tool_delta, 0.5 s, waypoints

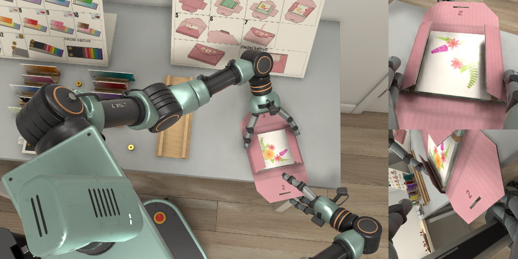R 282 1266 221, -64 51 58, 37 86 -34, 107, tips 0 -63 145, 12 61 147, -12 61 147. L 233 1277 378, 25 67 -70, -96 7 -28, 126, tips 0 75 146, 12 -74 146, -12 -74 146. Base. Camera 1308, 0 95 30, 100 0 0

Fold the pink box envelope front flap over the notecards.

R502485493500500500501t500500500i500501500m500500500 L499500501500500500499t500498501i500500500m500502501 B500500500
